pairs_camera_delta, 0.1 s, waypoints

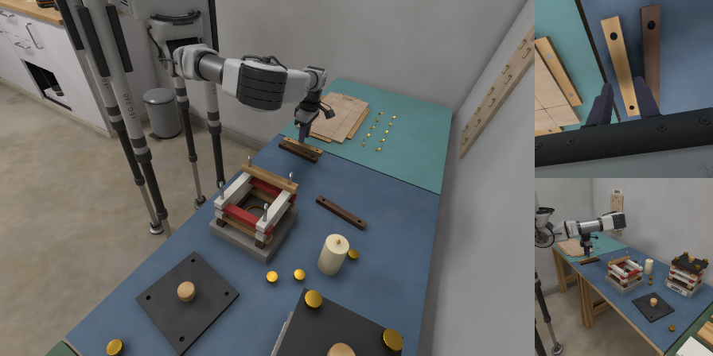R 137 -154 988, -5 72 69, -51 58 -64, 31. Base. Camera 613, 6 -72 -69

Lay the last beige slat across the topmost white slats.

position x=-1 y=+17 z=+14 rotation rx=+0.2 ry=-0.1 rz=+0.0 | base forward=+0 left=+0 turn_left=+0.0
